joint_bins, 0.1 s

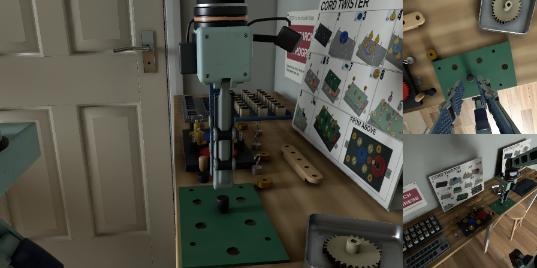R joints 13 21 -10 106 5 54 -25, 459 -164 72, 0 1 -100, 0 -100 -1, 30. Torso joints 282. Base. Camera 401 -610 261, 7 95 -30, 100 -8 -2

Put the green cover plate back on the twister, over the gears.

128 128 128 128 128 127 128 55 128 128 128 128
